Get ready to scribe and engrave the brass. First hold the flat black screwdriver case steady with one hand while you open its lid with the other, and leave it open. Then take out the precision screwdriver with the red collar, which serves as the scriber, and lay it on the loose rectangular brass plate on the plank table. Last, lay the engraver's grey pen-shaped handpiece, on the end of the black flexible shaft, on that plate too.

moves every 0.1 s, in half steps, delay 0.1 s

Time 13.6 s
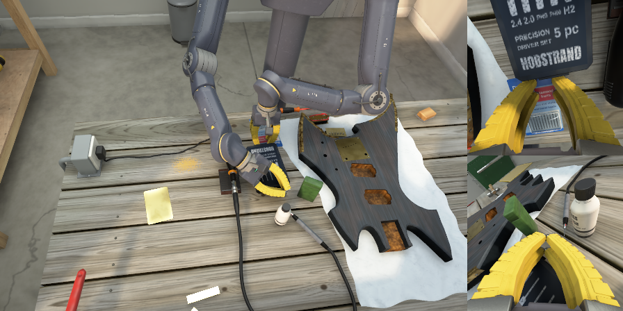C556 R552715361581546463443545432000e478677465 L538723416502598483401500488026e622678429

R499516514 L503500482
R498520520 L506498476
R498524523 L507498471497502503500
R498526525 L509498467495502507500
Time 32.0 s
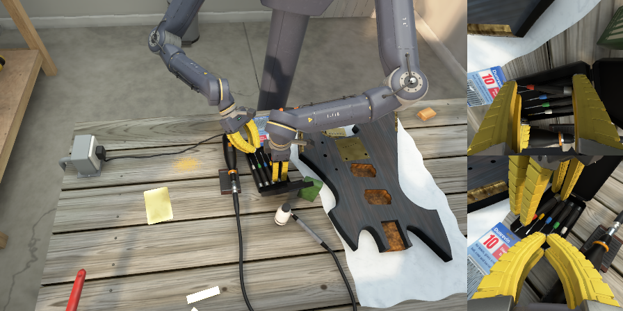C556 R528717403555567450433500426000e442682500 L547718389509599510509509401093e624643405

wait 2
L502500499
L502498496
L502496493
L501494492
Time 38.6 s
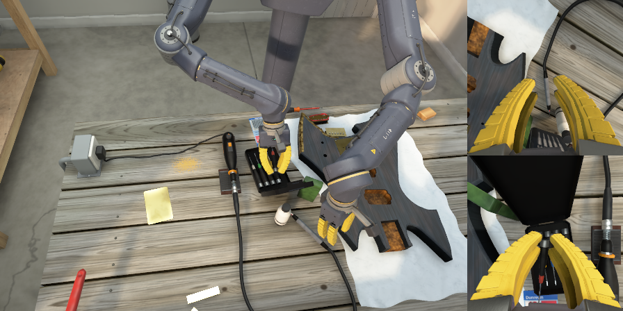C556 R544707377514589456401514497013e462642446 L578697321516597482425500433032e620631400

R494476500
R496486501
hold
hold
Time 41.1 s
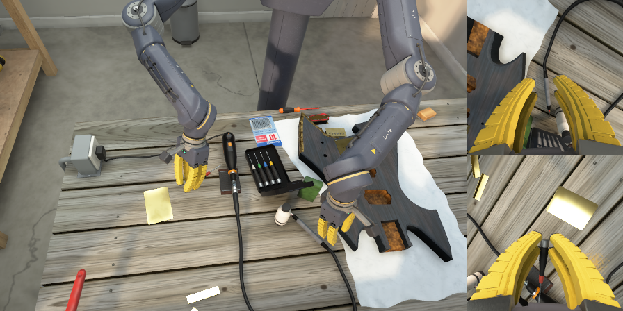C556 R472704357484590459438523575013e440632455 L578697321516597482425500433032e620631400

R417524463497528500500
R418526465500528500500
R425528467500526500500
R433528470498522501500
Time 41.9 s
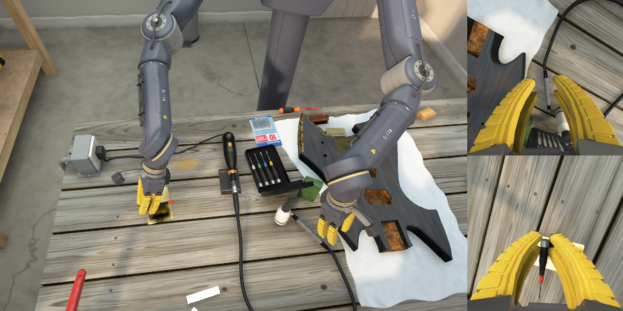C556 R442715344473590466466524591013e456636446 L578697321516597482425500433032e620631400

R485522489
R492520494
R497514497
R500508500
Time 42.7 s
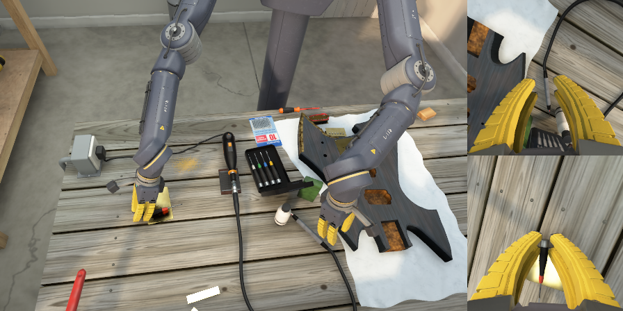C556 R438721341473590466466524591013e469638441 L578697321516597482425500433032e620631400

R500500500
R500502500500500500510
R500502500500500500503
R500502500500500500507
R500502500
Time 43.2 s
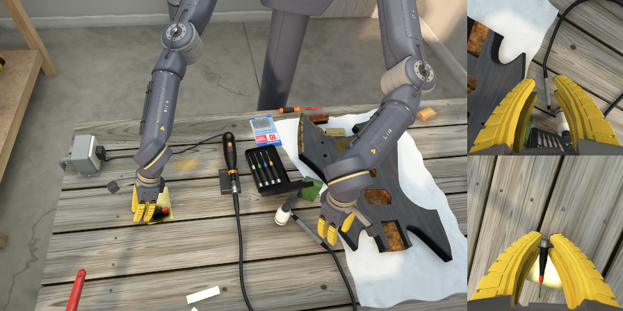C556 R438721341473590466466524591015e469638441 L578697321516597482426500433032e620631400

hold
hold
hold
R501502502
R501498502
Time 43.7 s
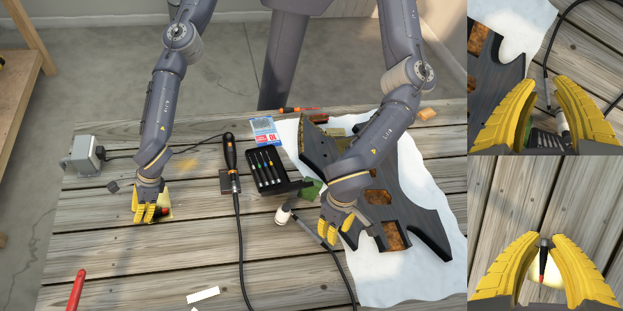C556 R438721341473590466466524591021e469638441 L578697321516597482426500433032e620631400

R504490505
R506480508
R510468515500504497500
R518460521502508493503
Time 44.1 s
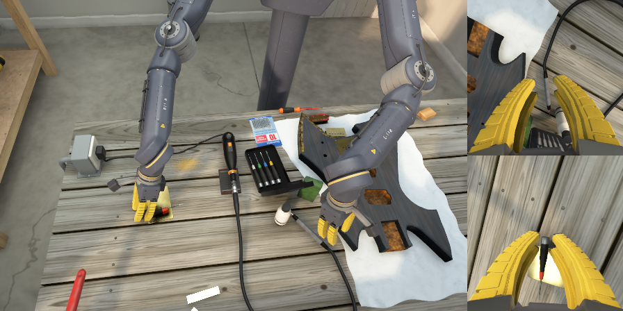C556 R439718342472590466466524591022e459637445 L578697321516597482425500433032e620631400

R530456530504512489500
R539456537504516486506
R545452544507522484500
R547452547507524481500
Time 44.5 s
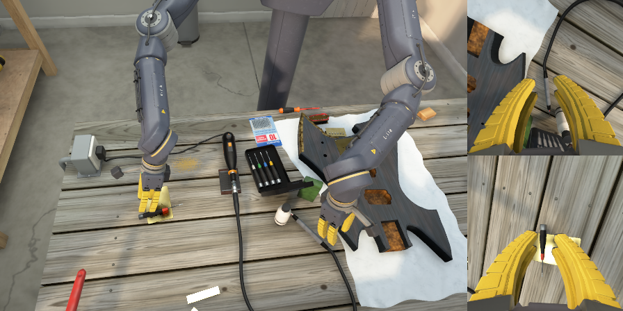C556 R446709349476592470477525594029e447632450 L578697321516597482426500433032e620631400

R550454544507524481500
R543460539506522482500
R536468530506518485500
R524478522504512489500
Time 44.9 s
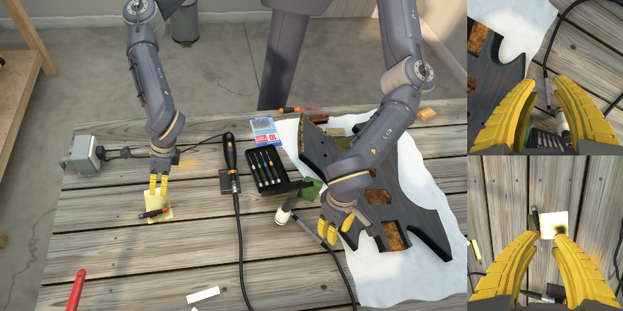C556 R455700358483596477496523597029e440627453 L578697321516597482425500433032e620631400

R513488510503506495500
R505496503
R503500500502500499500
R500500500
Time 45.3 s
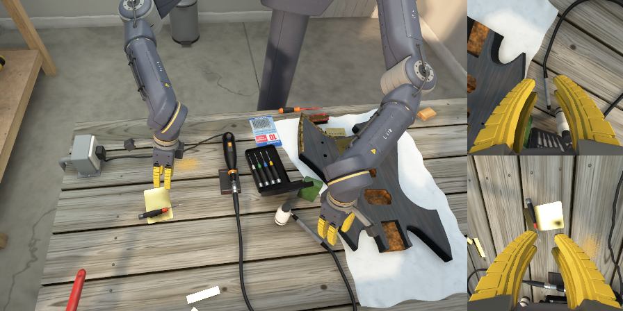C556 R458698360485597479501521598029e439627453 L578697321516597482426500433032e620631400

hold
hold
R494498508501496502500 L498508501500500500497
R484496519501492504500 L498518501
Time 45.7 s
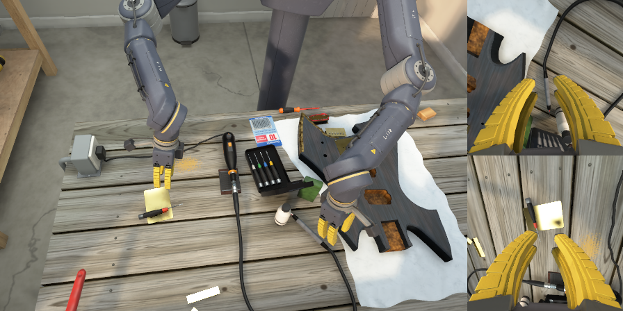C556 R458698360486597480501521598029e439626453 L578697321516597482426500433032e620631400

R470494533501486507500 L498534504501500502500
R458490546501480510500 L498544504
R447488558502476512500 L498558504501500502500
R440486566502472514500 L497566505503500503500
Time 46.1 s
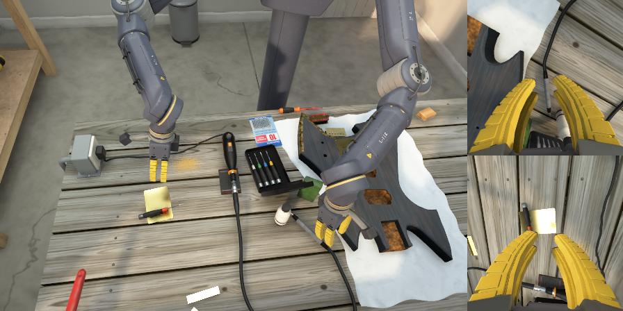C556 R451696368482596478488520597029e429624462 L578704322516597483426500433031e618635402

R437486568502470514500 L497566505
R436484570503468516500 L498560504
R436484570504470515500 L497552503
R437486571504470515500 L498546501500500500496
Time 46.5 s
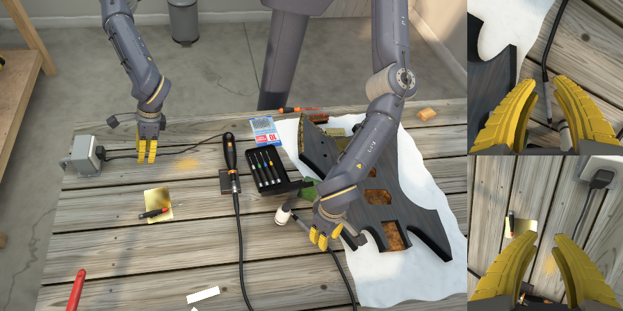C556 R437693382477594474464516592029e415619476 L577718323514598484426500433031e612641404

R439486570502470514500 L500538500
R437486568503468516500 L500532500
R437484568503470516500 L500522500500500500489
R439486567503470516500 L500524500500500500490
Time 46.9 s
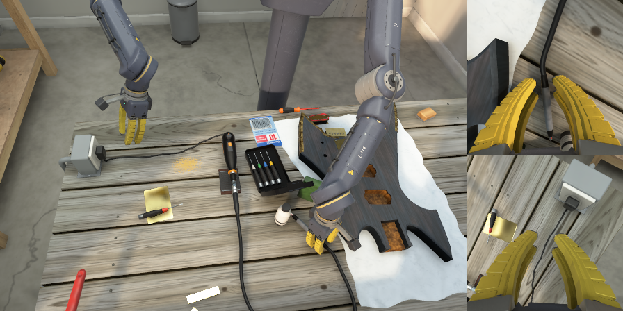C556 R424690397472591470443510582029e405614493 L577724323514598485426500433028e607642405

R441488563503472513500 L501526502500500500490
R447488558502474512500 L503528503500500500490
R459492545502480509500 L503528503500500500490
R469496531502486509500 L503526503499500498490
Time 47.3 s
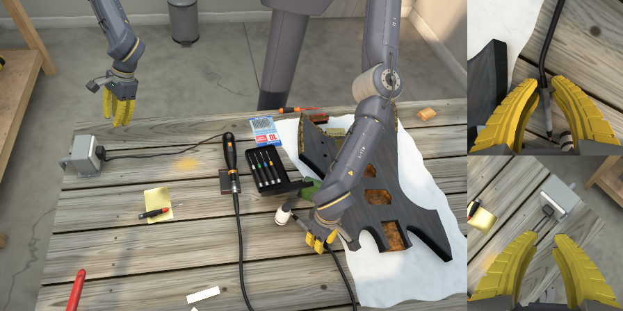C556 R412687410470589465428503569029e398611509 L577724322513598485425500433023e605641405

R483498514501492504500
R494498505
L503522503
L503518503499500498490
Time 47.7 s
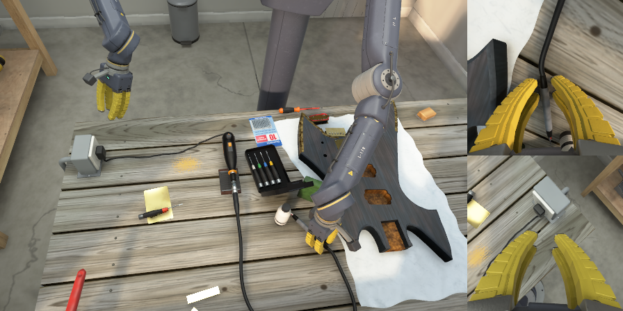C556 R409686414470588464424500565029e397610512 L577724322514598485425500434020e606641405

L503510503498500501500
L503502500
L506490495498498504495
L508480491498498507500
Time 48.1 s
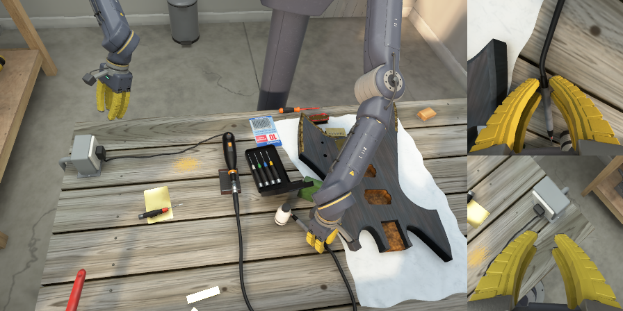C556 R409686413470588464424500565029e397610512 L577724323513598485425500434016e609642405

R500500500 L508476488498498510500
L507478489498498510500
L505486490
L505492493501500504500
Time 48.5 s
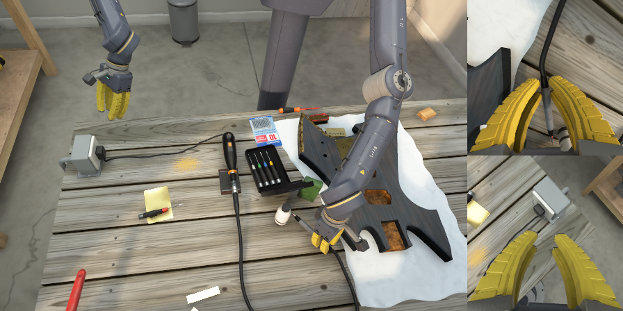C556 R409686413470588464424500565029e397610512 L579720320507598484426494432015e614641404

hold
L500498500
hold
hold
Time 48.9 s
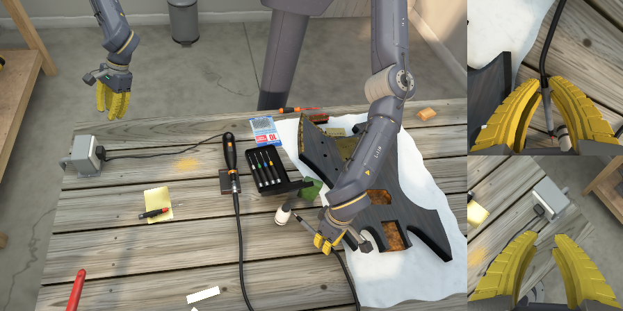C556 R409686413470588464424500565029e397610512 L579719320506599484426493433015e614641404

L503496495498498501500
L508492488498496504500
L516484479498494510500
L518480472496492514500
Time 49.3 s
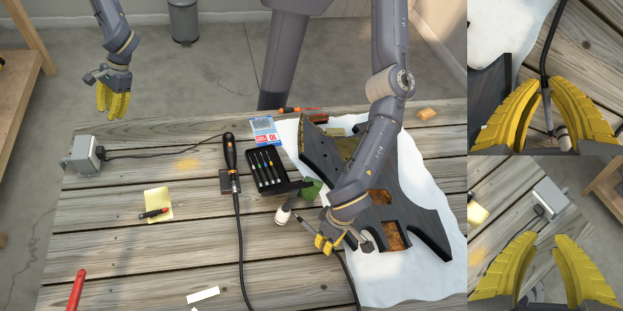C556 R409686413470588464424500565029e397610512 L580718318504599483428491431015e615640403

L519476466494488515500
L509474464493484516500
L493470464493480516500
L477470470492476515500
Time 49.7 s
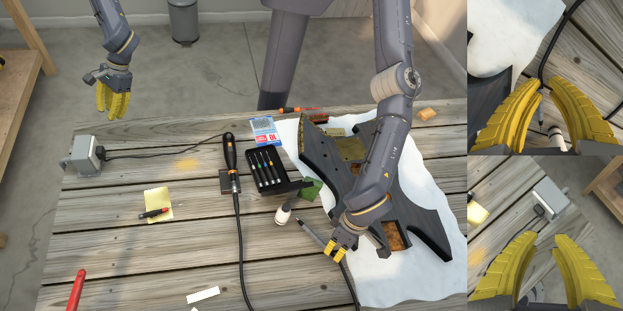C556 R409686413470588464424500565029e397610512 L583713311495598479437481425014e616636402

L455472478489476512500
L440474485488478510500e489492496
L430478491491482508500
L426480497491486505500
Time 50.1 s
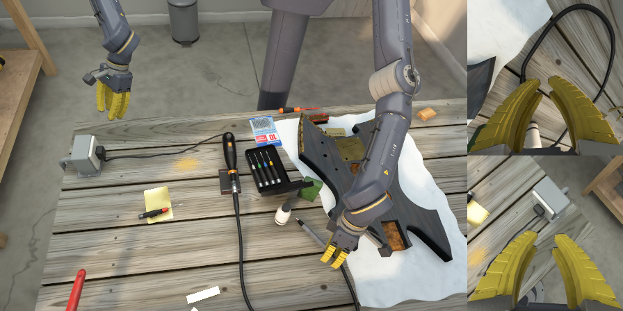C556 R409686413470588464424500565029e397610512 L575708307491596472450471418014e614635402

L422484500491488502500
L422486503493492501500
L420488507494496500500
L422490510494496500500
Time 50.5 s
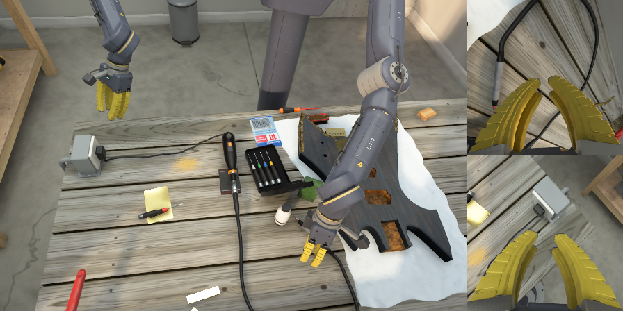C556 R409686413470588464424500565029e397610512 L557704307491593466459465416014e601632402

L424492515496498498500
L423494518496500495500
L423498523496500495500
L425500529496498495500
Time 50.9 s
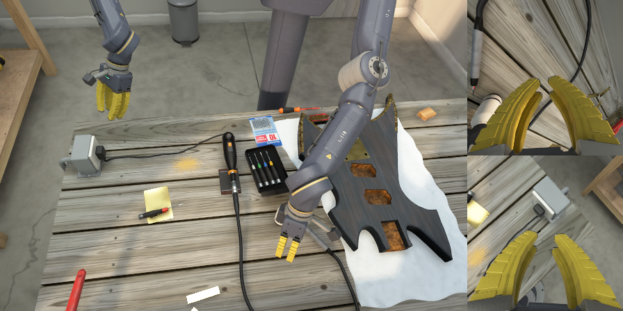C556 R409686413470588464424500565029e397610512 L541702310493593463459463417014e586631405

L430502535498498494500
L431504540498498491500
L435508544499498490500
L436508548501498492500
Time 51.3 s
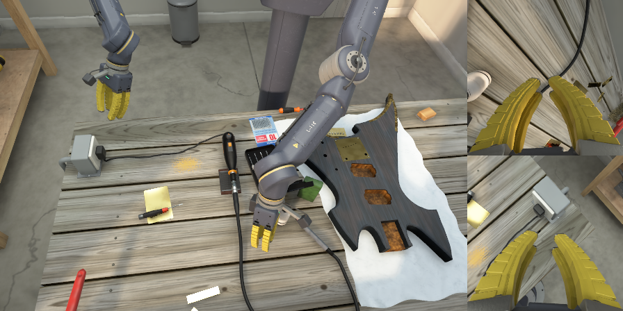C556 R409686413470588464424500565029e397610512 L528703316498592461458464417014e577630409

L440508550502496493500
L443510553506496495500
L445510559507496499500
L448510562508496501500
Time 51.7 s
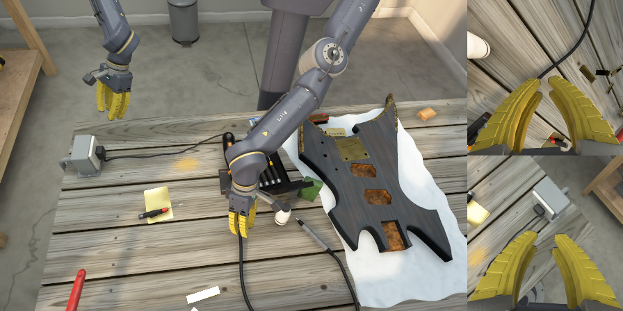C556 R409686413470588464424500565029e398610512 L513705328503593464459468415014e563630416

L461514553508496504500
L460512549510496505500e501508502
L476510536507496505500
R502500499 L485504523
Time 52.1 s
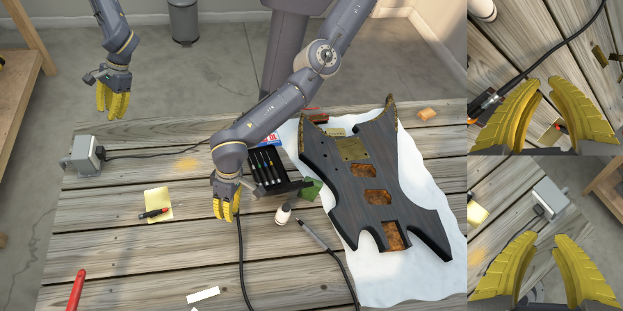C556 R409686413470588464424500565029e397610512 L504707339502595468462471412014e564633417

L492502512504498502500
hold
hold
L508498491499502498504
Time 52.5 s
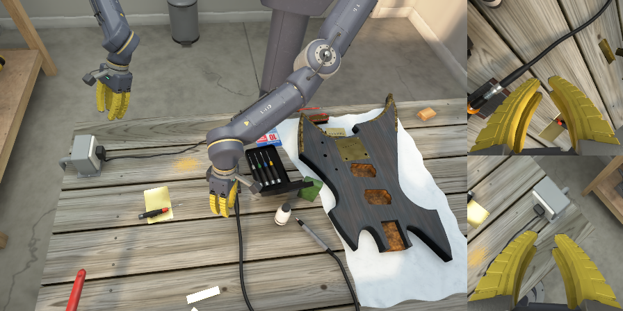C556 R409686413470588464424500565029e398610512 L502708342501595470464473411014e563633417

L518496477495504497509
L531492459492504496500
L545488444492504496513
L560484431492504496500
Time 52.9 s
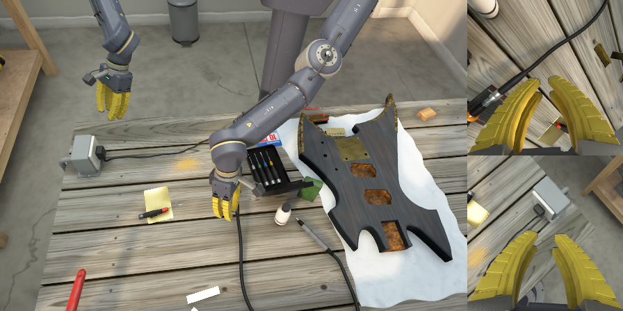C556 R409686413470588464424500565029e397610512 L507707336502594467461470413025e564631416

L572484424492506499500
L579486423493506504500
L586488428495504510500
L591492437498504510500
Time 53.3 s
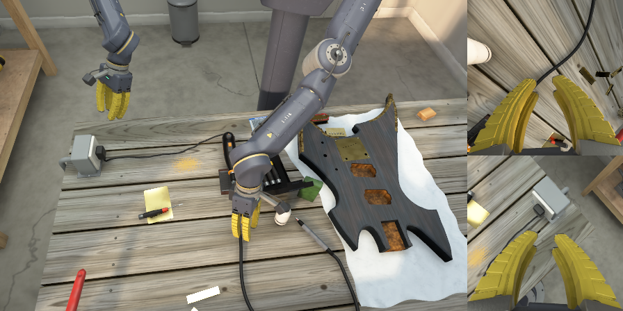C556 R409686413470588464424500565029e397610512 L520704322501593462458466416028e570629412

L598496446502506509500
L600498457505508506500
L604502468505508503500
L602508482507512496500
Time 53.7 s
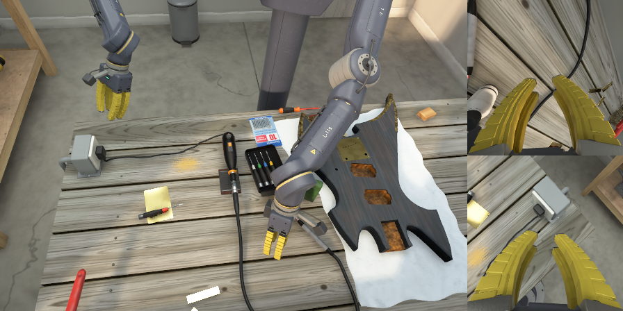C556 R409686413470588464424500565029e397610512 L541702311494593463457465417028e588631405

L598512496509516489500e574504485
L590514508511520485500
L585516517513522481500
L573520528516524479500
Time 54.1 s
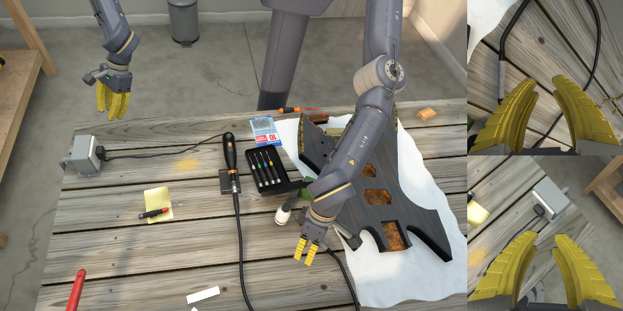C556 R409686413470588464424500565029e397610512 L564705310497596471444474421028e607633402

L564520532515524477500
L550522531512522480500
L540522529511518483500
L522514520508512488500
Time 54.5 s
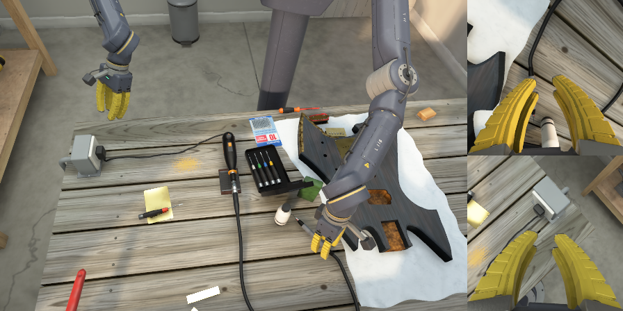C556 R409686413470588464424500565029e397610512 L576709316507598480429491430028e614636402

L513508512505506493500
hold
L503502503502502499500
hold
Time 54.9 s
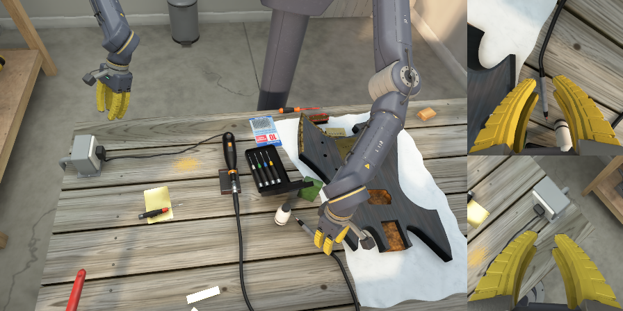C556 R409686413470588464424500565029e397610512 L578711319511598482425496433028e615637402

hold
L502506499497500497500
L503514497495500494500
L506526498494500490500
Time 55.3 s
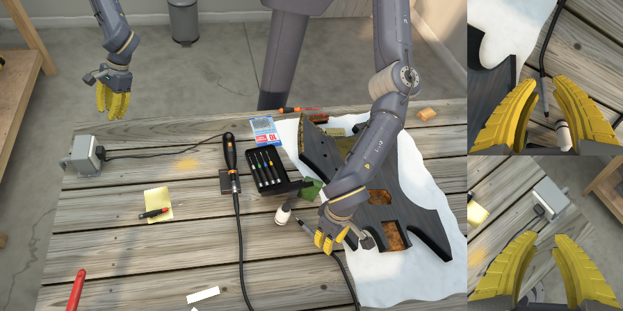C556 R409686413470588464424500565029e397610512 L579711319512598482425497434028e615637402

L509534498493502488492
L509540498493502488500
L509538498492502491482
L502528499
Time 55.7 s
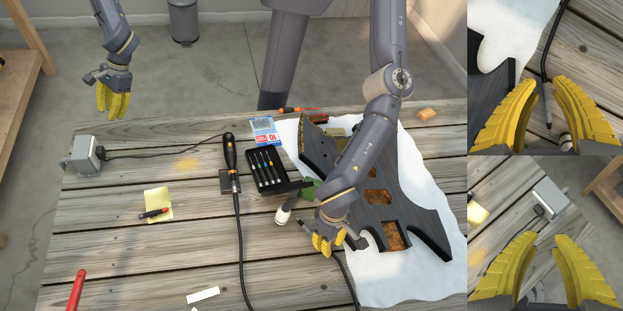C556 R409686413470588464424500565029e398610512 L580718318519595477424500435028e611640404

L502518499499500498500
L500512500
hold
L500504500
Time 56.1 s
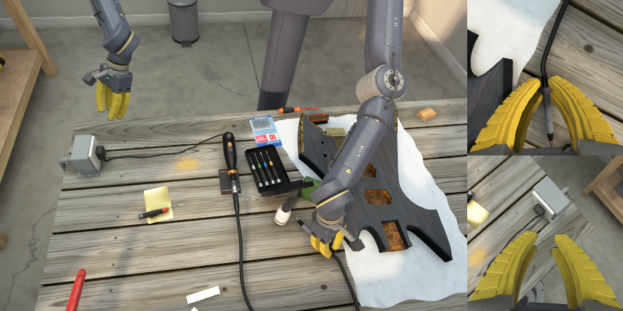C556 R409686413470588464424500565029e398610512 L581722318521595475424500435012e608641405

hold
hold
L500504500
L500506500
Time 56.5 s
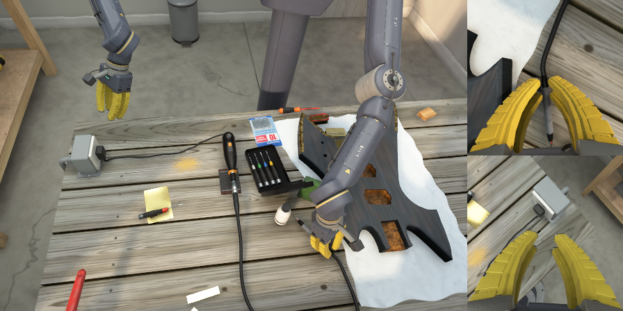C556 R409686413470588464424500565029e397610512 L581723318521595475424500435012e608641405

L500512500
L500516500
L500520503
L500522503
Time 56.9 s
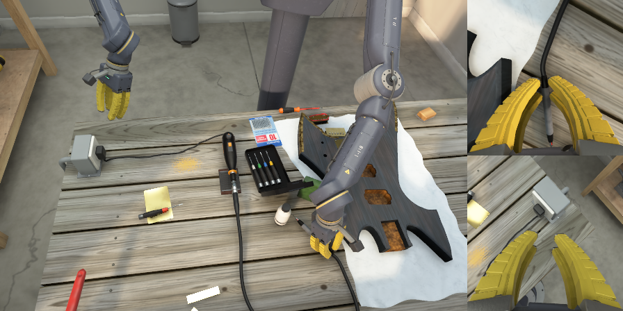C556 R409686413470588464424500565029e398610512 L581723318521595475424500435013e607642405

L500524503
L500524503
hold
hold
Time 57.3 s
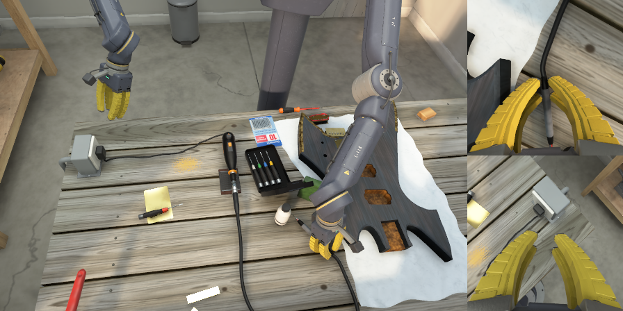C556 R409686413470588464424500565029e397610512 L581724317521595475424500435013e606642405

L498518504500500500510
L500512503501500502519
L500506503504500502500
L501500502505500503500
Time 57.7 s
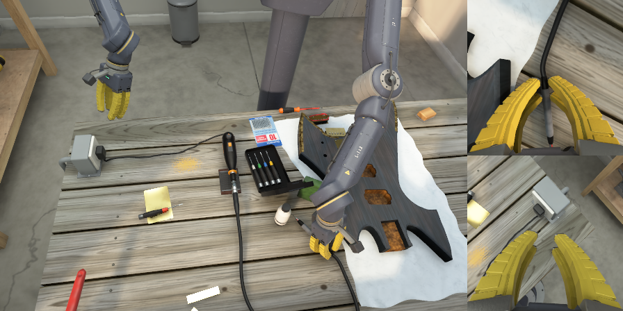C556 R409686413470588464424500565029e397610512 L581724317520595476424500435015e606641405

L503494500505498503500
L502490499504498505500
R500500500 L499490498503500503500
hold
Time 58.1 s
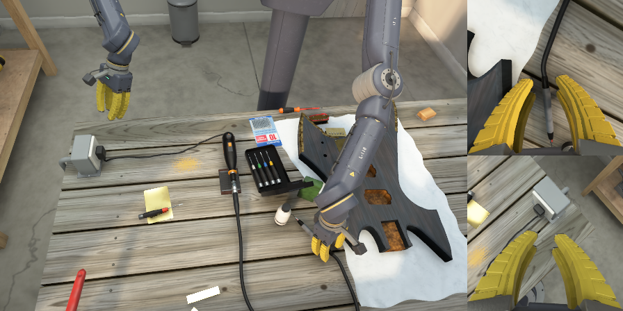C556 R409686413470588464424500565029e397610512 L581722318517596480424500435040e606640404

L502504499
L502510499
L500516500
L498518501500500500467
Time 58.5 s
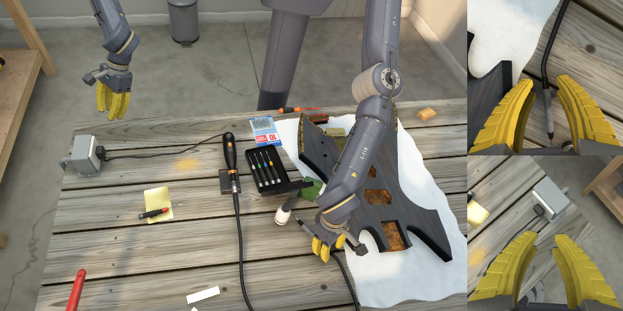C556 R409686413470588464424500565029e397610512 L581723317517597480424500435040e603640405

L498520501
L498522501
L498522501
hold
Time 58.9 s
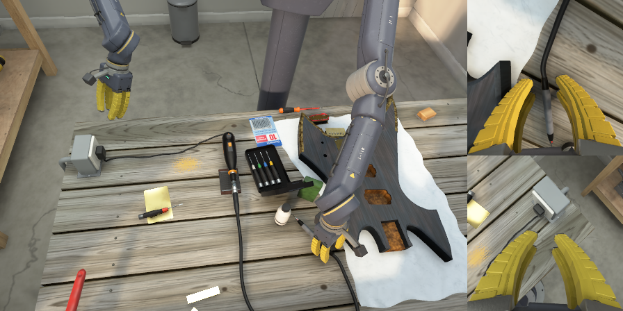C556 R409686413470588464424500565029e397610512 L581724317517597481424500435038e599639405

hold
hold
hold
hold
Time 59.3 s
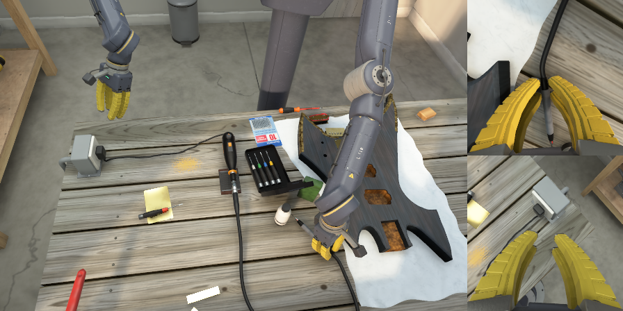C556 R409686414470588464424500565029e397610512 L581724317517597481424500435013e599639405

hold
hold
hold
hold
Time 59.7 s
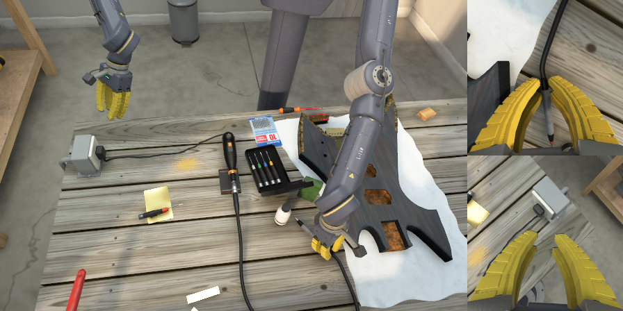C556 R409686414470588464424500565029e397610512 L581724317516597481424500435013e599639405

hold
L501520502499498498506
hold
hold
